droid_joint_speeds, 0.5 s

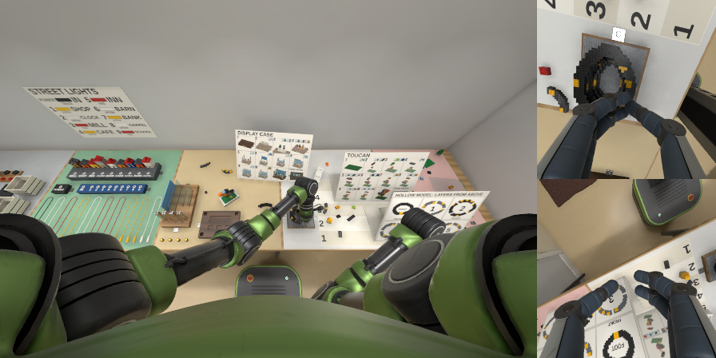R joints 52 -14 131 -34 -94 -129, 223 -498 236, 0 1 -100, 37 93 1, 21, tips 0 -20 145, 12 19 146, -12 18 146. L joints -45 25 60 31 -107 55, 389 -164 88, 3 0 -100, -99 -11 -3, 0, tips 0 6 144, 12 -4 146, -12 -4 146. Torso joints 769. Base. Head 0 59. Camera 100 -3 960, 51 0 -86, 0 -100 0

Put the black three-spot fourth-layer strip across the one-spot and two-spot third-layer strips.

[0.00, 0.00, 0.00, 0.00, 0.00, 0.00, 0.83, 0.000, 0.000, 0.000, 0.000, 0.000, 0.000, 0.000, 0.000, 0.000, 0.11, -0.16, 0.32, -0.05, -0.09, -0.13, 0.89, 0.000, 0.030, 0.004, 0.000, -0.031, 0.003, 0.000, -0.031, 0.004, 0.000, 0.000, 0.000, 0.000, 0.00, 0.00]
